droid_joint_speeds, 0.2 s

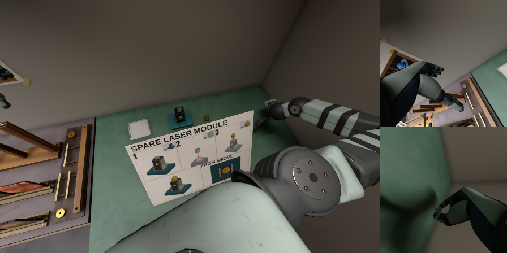R joints 97 107 54 112 30 48 -91, 304 -591 50, -20 -43 -88, 91 -41 -1, 5, tips 13 26 104, 13 49 105, 5 38 52, -8 36 47. L joints 168 -14 -21 103 -28 -28 11, 524 212 426, 0 0 -100, -100 0 0, 81, tips 13 10 103, 18 -89 104, 3 -89 105, -11 -90 102. Torso joints 769. Base. Head -29 60. Camera 110 -34 685, 43 -24 -87, -48 -88 0

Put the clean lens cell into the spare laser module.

[0.11, 0.11, 0.17, -0.05, 0.10, -0.74, 0.00, 1.00, 0.000, 0.000, 0.000, 0.000, 0.000, 0.000, 0.000, 0.000, 0.000, 0.000, 0.000, 0.000, 0.00, 0.00, 0.00, 0.00, 0.00, 0.00, 0.00, 0.00, 0.000, 0.000, 0.000, 0.000, 0.000, 0.000, 0.000, 0.000, 0.000, 0.000, 0.000, 0.000, 0.000, 0.000, 0.000, 0.00, 0.00, 0.00]
